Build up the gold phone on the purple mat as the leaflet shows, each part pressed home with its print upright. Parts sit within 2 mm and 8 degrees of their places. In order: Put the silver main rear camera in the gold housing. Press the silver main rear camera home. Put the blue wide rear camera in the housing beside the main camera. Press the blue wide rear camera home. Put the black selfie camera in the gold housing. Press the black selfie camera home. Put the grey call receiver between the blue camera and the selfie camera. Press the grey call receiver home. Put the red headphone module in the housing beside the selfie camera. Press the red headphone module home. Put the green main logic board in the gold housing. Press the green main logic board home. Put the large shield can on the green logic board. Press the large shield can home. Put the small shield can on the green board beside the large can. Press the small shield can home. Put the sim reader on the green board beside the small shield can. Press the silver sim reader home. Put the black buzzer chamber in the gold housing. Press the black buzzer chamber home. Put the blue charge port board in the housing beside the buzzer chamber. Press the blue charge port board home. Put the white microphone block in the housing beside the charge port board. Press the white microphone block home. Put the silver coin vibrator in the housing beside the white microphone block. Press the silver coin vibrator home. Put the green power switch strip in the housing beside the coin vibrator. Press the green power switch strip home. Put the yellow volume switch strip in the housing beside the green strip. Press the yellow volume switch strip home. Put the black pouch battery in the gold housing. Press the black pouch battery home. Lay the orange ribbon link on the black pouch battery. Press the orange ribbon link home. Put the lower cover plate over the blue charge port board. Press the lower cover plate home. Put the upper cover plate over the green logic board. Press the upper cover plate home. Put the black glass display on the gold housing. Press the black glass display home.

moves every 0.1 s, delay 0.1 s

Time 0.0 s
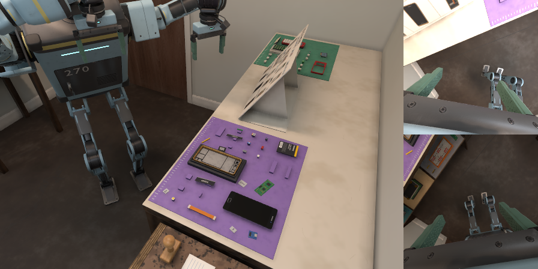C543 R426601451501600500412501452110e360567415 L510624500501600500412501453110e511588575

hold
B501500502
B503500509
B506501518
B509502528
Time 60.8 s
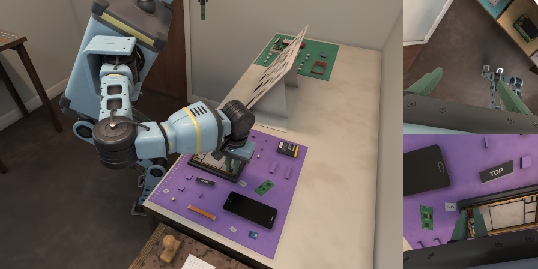C543 R528666389502600501411501545012e454609361 L504624614500600501501501400110e439588650

hold
hold
hold
R500501500500500500505
hold
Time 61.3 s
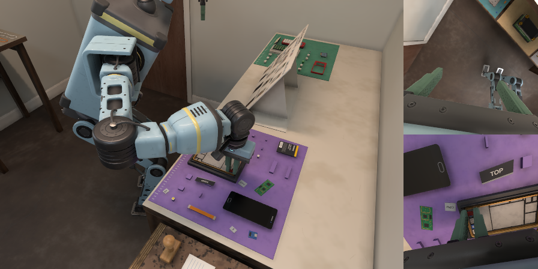C543 R528667389502600501411501545012e454609361 L504624614500600501501501400110e439588650

R500500500
hold
hold
R500498500
R498498503
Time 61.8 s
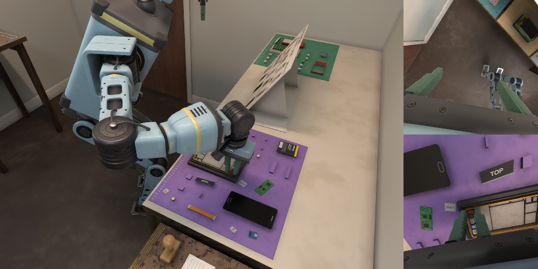C543 R528667389502600501411501545017e454609361 L504624614500600501501501400110e439588650

R493499508
R493502509
R496506505
R499509501
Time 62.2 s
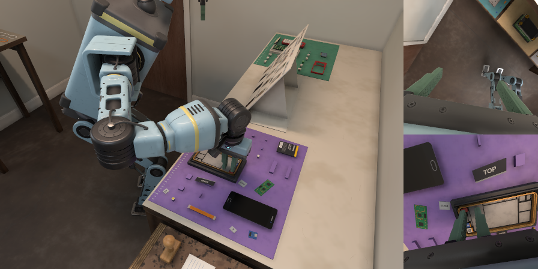C543 R525667392502600500411501545017e453609361 L504624614500600501501501400110e439588650

R500510500
R500512500
hold
hold
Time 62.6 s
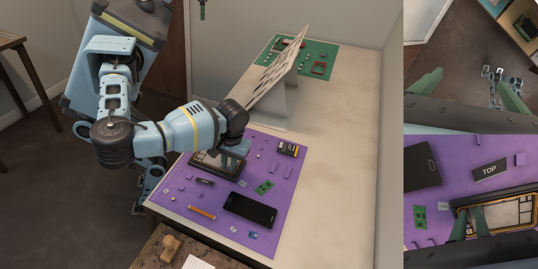C543 R525667392503600500411503545017e453609361 L504624614500600501501501400110e439588650

R500501500
R499491499
R497486493501500501500
R493487489
R495493491
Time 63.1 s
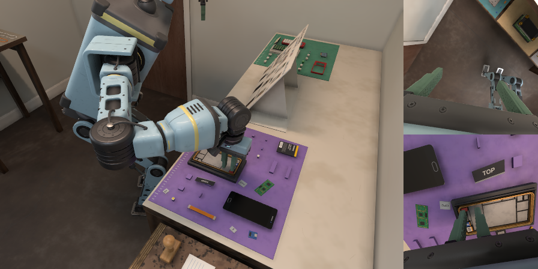C543 R525664390501600501411501545017e452609361 L505624614500600501501501400110e439588650

hold
hold
hold
R503503506
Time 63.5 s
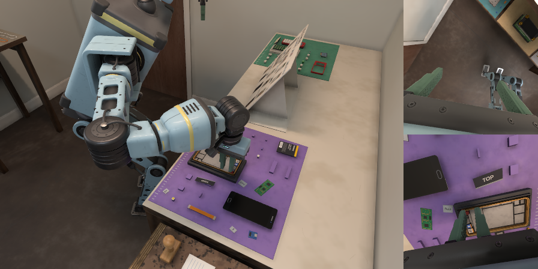C543 R524663388501600501411501545017e450609360 L504624614500600501501501400110e439588650

R506506511
R507508514
R506508513
R504507508
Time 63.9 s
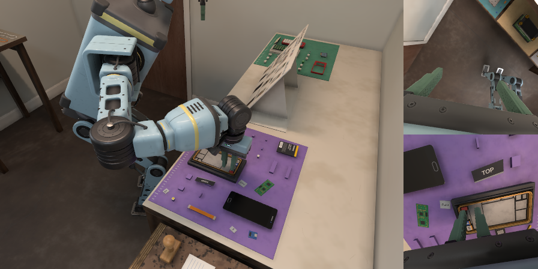C543 R525665392501600501411501545017e454609361 L504624614500600501501501400110e439588650

R501506502
R500504499
R500502500
R500501500
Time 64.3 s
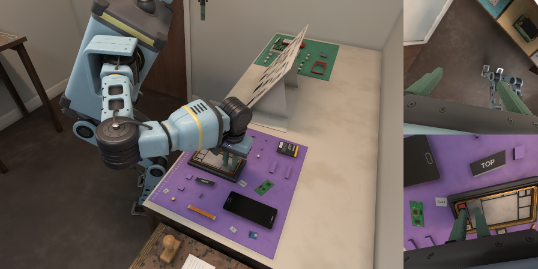C543 R526667394501600501411501545017e455610361 L504624614500600501501501400110e439588650

hold
R499500498
R498500497
R498500497
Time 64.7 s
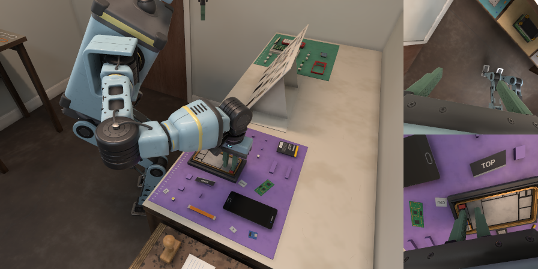C543 R526668394501600501411501545017e455610361 L504624614500600501501501400110e439588650

R499500497
hold
R500499499
R500497500
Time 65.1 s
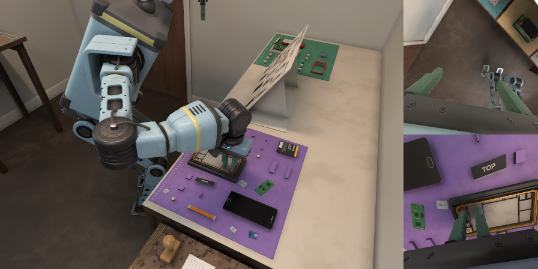C543 R526668393501600501411501545017e454610361 L504624614500600501501501400110e439588650

R500495500
R499497499
R498500497
R499504497
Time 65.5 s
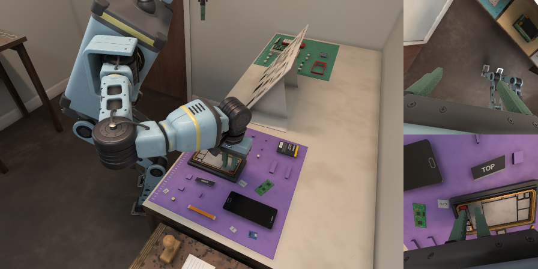C543 R526666392501600501411501545017e454609361 L504624614500600501501501400110e439588650

R500507499
R500509500
R500510500
R499510500
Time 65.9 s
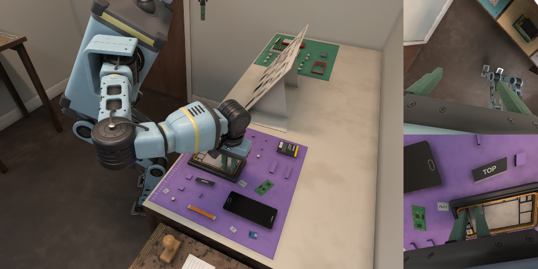C543 R525668392502600501411501545017e453610361 L504624614500600501501501400110e439588650

R499510500
hold
hold
R500499500
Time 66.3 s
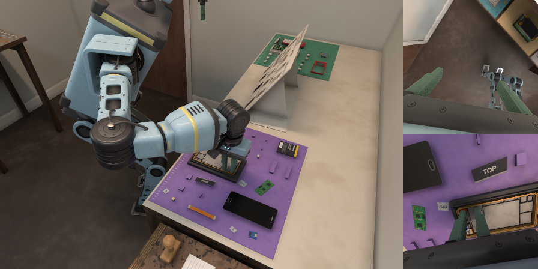C543 R525668392502600500411502545017e453610361 L504624614500600501501501400110e439588650

R501489499
R509483496501503500500
R517484492500507500500
R529492485500512500500
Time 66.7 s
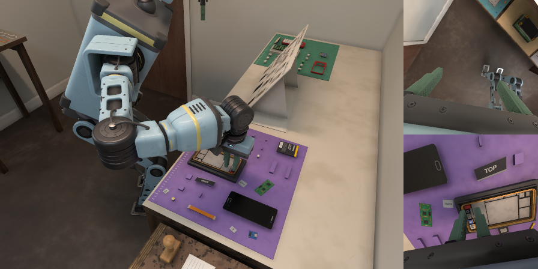C543 R528663390502600501412501548017e454609361 L504624614500600501501501400110e439588650

R539499479501516499500
R543507477501518499500
R541513479501517499500e531501511
R532515483500513499500
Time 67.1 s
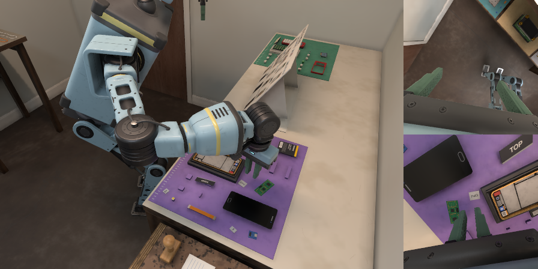C543 R545664382502600502426500567017e466610364 L504624614500600501501501400110e439588650

R522512488500509499500
R511508494500505499500
R504502498
hold
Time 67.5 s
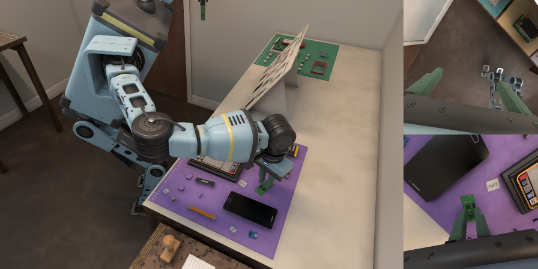C543 R553668377503600503435500576017e474611368 L504624614500600501501501400110e439588650

hold
R500504500500500500521
R500507499
R500509499
R500508500
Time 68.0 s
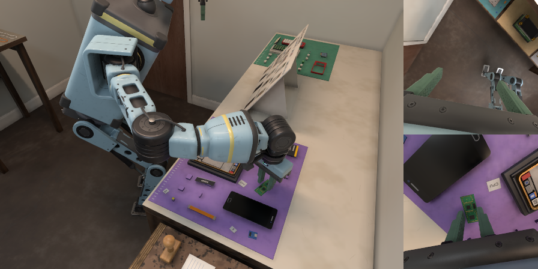C543 R553670377503600502435500576033e474612368 L504624614500600501501501400110e439588650

R500507500
R500505500
R500503500
hold
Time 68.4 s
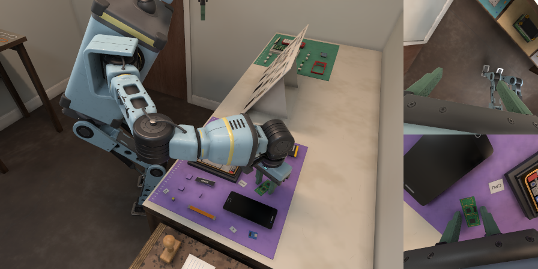C543 R553673377503600502434500576038e474612368 L504624614500600501501501400110e439588650

hold
R500501500499500500488
hold
R501501499500500500500
hold
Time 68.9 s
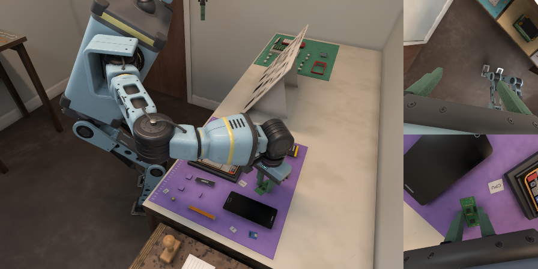C543 R553673377503600501434501576028e474612368 L504624614500600501501501400110e439588650

R500498500
R500493500
R500484500
R500477500
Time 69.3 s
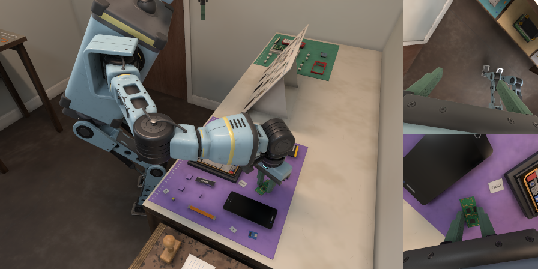C543 R553671377503600502434500575028e474612368 L504624614500600501501501400110e439588650

R496476504500498500500
R488480510500495500500
R477487517500491500500
R465495524500486500500
